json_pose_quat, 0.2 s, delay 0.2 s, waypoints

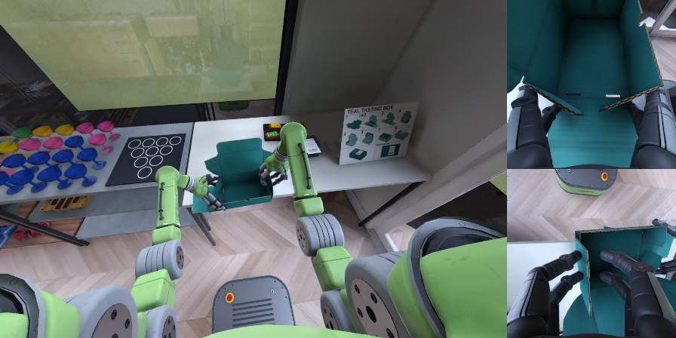R 514 -124 893, -1 25 -97, -6 97 25, 26, tips 18 -21 147, 18 21 147, -18 21 147, -18 -21 146. L 531 100 789, 6 -68 -73, -100 -7 -1, 126, tips 18 87 141, 18 -87 141, -18 -53 148, -18 66 147. Base. Head -7 52. Camera 103 -8 1501, 62 -7 -78, -12 -99 0
{"right": {"position": [0.514, -0.124, 0.893], "rotation": [0.003, 0.029, -0.992, -0.125], "gripper": 0.026, "thumb": [0.018, -0.021, 0.147], "index": [0.018, 0.021, 0.147], "middle": [-0.018, 0.021, 0.147], "ring": [-0.018, -0.021, 0.146]}, "left": {"position": [0.531, 0.100, 0.789], "rotation": [0.244, 0.680, -0.636, 0.272], "gripper": 0.126, "thumb": [0.018, 0.087, 0.141], "index": [0.018, -0.087, 0.141], "middle": [-0.018, -0.053, 0.148], "ring": [-0.018, 0.066, 0.147]}, "base": [0.000, 0.000, 0.000], "head": [-0.119, 0.902]}

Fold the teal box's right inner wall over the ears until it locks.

{"right": {"position": [0.534, -0.194, 0.888], "rotation": [0.005, 0.029, -0.980, -0.198], "thumb": [0.018, -0.021, 0.146], "ring": [-0.018, -0.020, 0.147]}, "left": {"position": [0.526, 0.098, 0.772], "rotation": [0.245, 0.682, -0.636, 0.264], "thumb": [0.020, 0.080, 0.145], "index": [0.018, -0.083, 0.144], "middle": [-0.018, -0.052, 0.149], "ring": [-0.018, 0.061, 0.148]}, "base": [0.000, 0.000, 0.001], "head": [-0.117, 0.901]}
